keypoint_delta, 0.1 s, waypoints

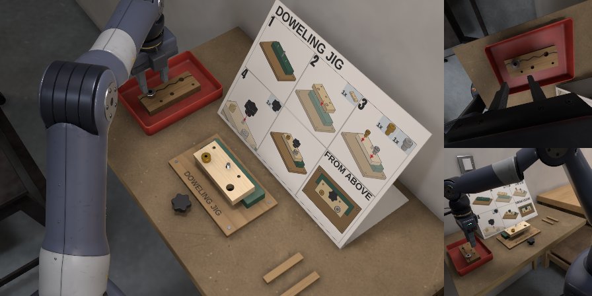R -153 958 853, 0 100 0, 82 0 58, 42. Base. Camera 1055, 0 82 58, 100 0 0

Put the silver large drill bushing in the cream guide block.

R485516524499501502499501501 B500499500
